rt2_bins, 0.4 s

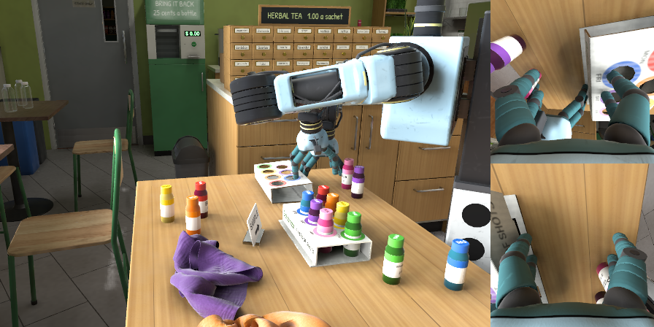R 311 -84 21, 5 -16 -99, -82 -57 5, 112, tips 19 -66 131, 19 66 131, -19 66 131, -19 -66 131. L 304 11 71, -1 -30 -95, 86 48 -16, 95, tips 18 57 131, 19 -55 131, -19 -55 131, -19 55 131. Base. Camera -74 1094 436, 47 -83 -29, -87 -49 0

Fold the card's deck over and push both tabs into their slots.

0 128 128 128 128 128 128 0 128 128 128 128 128 128 128 128 128 128 128 128 124 125 128 128 128 128 48 128 127 128 128 128 128 128 128 128 128 127 128 128 128 128
